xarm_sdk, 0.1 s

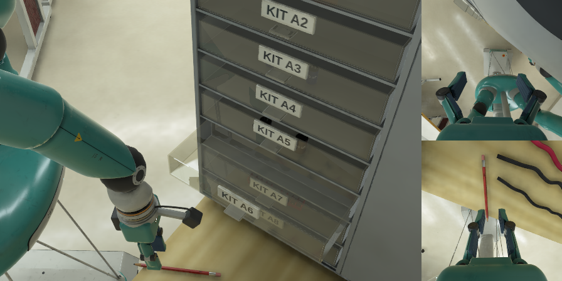R 444 -150 79, 13 -2 -99, -11 -99 1, 28. L 491 124 478, 0 0 -100, 0 -100 0, 96. Camera 572 -626 857, -3 70 -71, 100 3 -1
right.set_servo_cartesian([444.4, -150.0, 78.6, 179.6, -7.3, -6.4])
right.set_gripper_position(247)
left.set_servo_cartesian([490.6, 123.9, 478.1, 179.8, 0.0, 0.0])
left.set_gripper_position(850)

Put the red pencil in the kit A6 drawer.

right.set_servo_cartesian([454.6, -138.7, 53.2, 179.7, -7.9, -6.5])
left.set_servo_cartesian([490.5, 123.8, 478.1, 179.8, 0.0, 0.0])
